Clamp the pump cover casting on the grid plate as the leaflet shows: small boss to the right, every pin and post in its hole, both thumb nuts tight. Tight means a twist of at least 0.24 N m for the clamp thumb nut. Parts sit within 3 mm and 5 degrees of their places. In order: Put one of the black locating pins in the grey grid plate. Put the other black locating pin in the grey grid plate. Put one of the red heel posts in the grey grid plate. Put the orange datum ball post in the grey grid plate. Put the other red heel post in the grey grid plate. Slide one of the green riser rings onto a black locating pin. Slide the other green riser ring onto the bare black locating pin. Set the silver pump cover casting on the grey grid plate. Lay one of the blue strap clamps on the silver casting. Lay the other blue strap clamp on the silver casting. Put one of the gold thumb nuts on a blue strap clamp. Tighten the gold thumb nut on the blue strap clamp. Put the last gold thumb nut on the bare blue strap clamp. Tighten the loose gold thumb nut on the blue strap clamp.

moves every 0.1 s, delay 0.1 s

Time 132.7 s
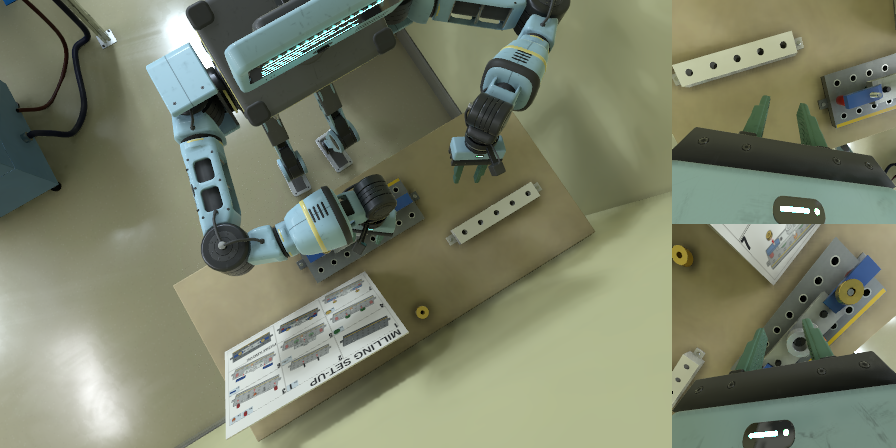C582 R520775276497594465400499504050e448724271 L578768316501592460400500496038e613735405

R533506472491485499500
R534506466490484498500
R534508463491485498500
R534510459491486498500
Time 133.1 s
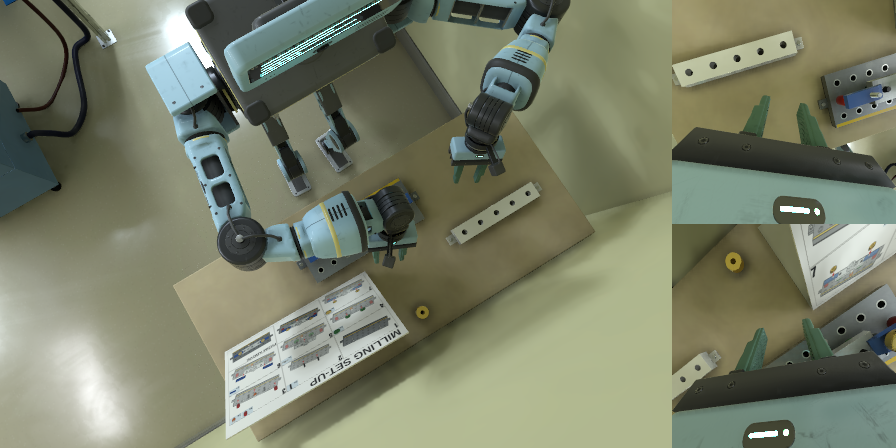C582 R535778261507588453402499482050e454724273 L578768316501592460400500496038e613735405

R532512457492486497500
R530514457493487497500
R528515458493488497500
R523516465495491497500
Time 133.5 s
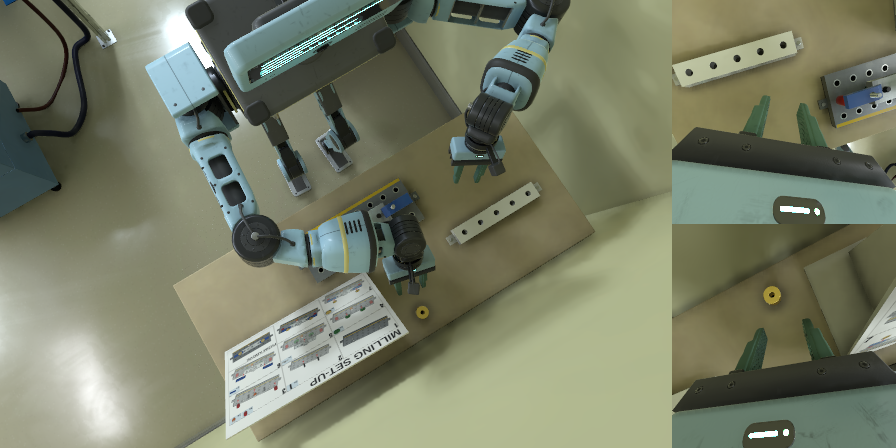C582 R546783245518583447406498466050e460729276 L578768316501592460400500496038e613735405

R517515473496493497500
R510512484
R505508491499498499500
hold
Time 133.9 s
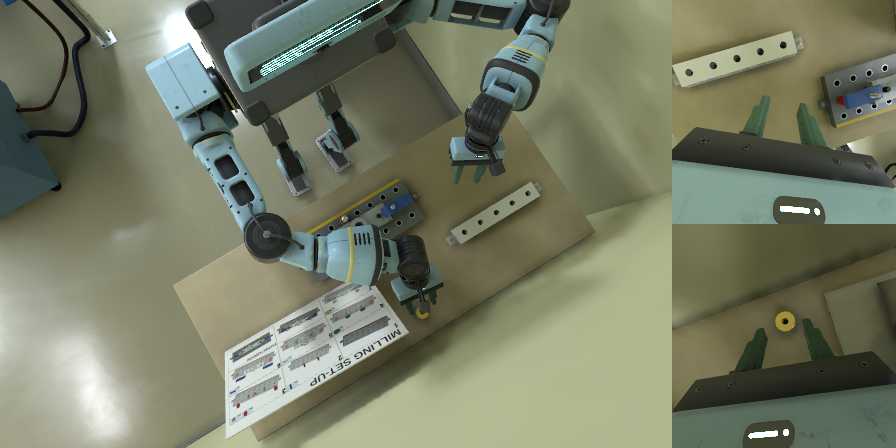C582 R551788236523581446409498459050e463734277 L578768316501592460400500496038e613735405

hold
hold
hold
hold
R501508496
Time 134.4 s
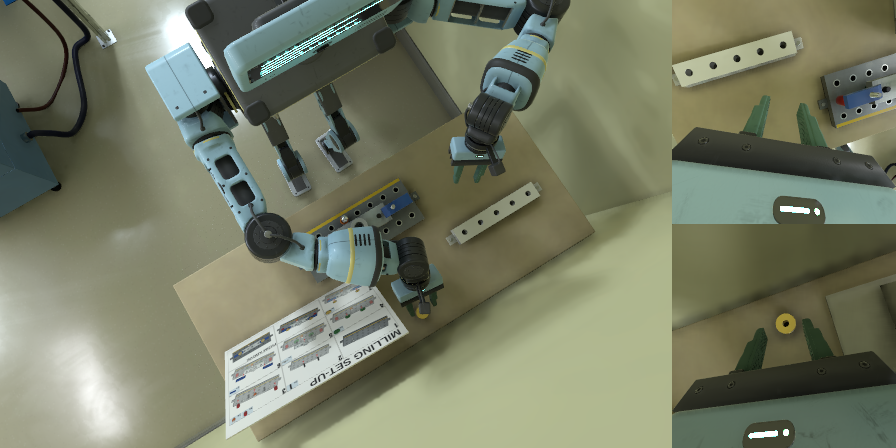C582 R551788236523581446409499459050e463734277 L578768316501592460400499496038e613735405

R501516493
R502520492
R503518492
R502514494
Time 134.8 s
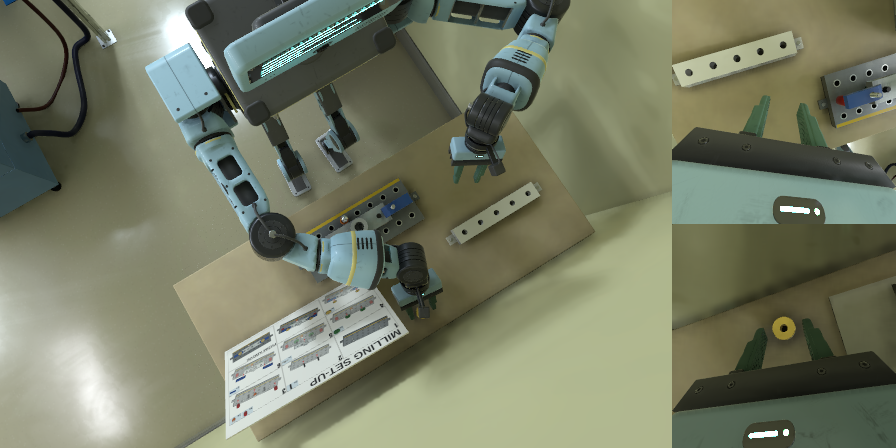C582 R552797233523581446409499459050e465738278 L578768316501592460400499496038e613735405

R502508497
hold
R500502499
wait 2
R500502499500500500460
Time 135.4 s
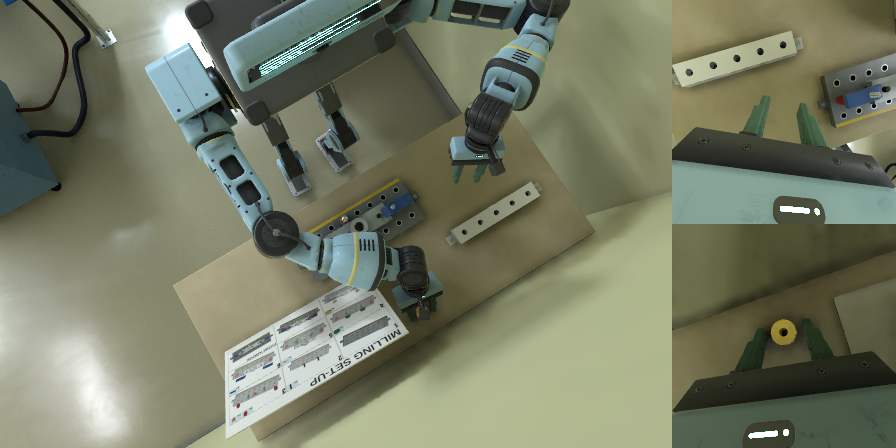C582 R552797232524581446409499459050e466739279 L578768317501592460400500496038e613735405

R500502499500500500460
R500502499500500500460
R500502500500500500465
hold
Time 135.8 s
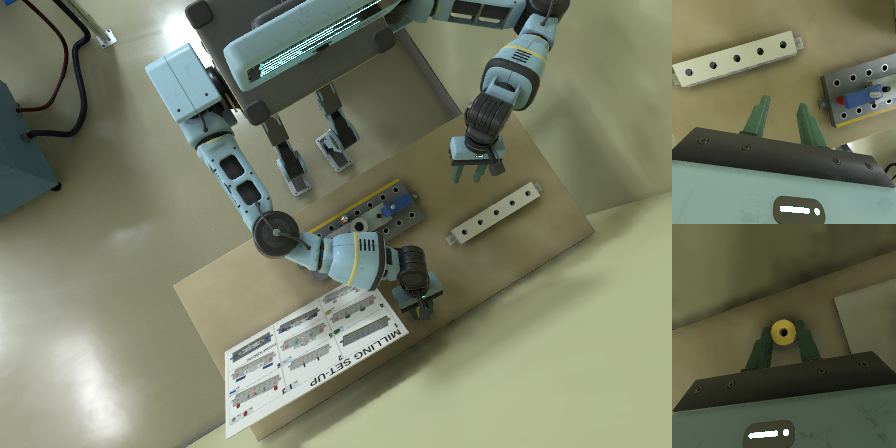C582 R552797232524581446409499459031e466739279 L578768317501592460400499496038e613735405

hold
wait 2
R500494499
R499485501
R498470506500497500500e491480494
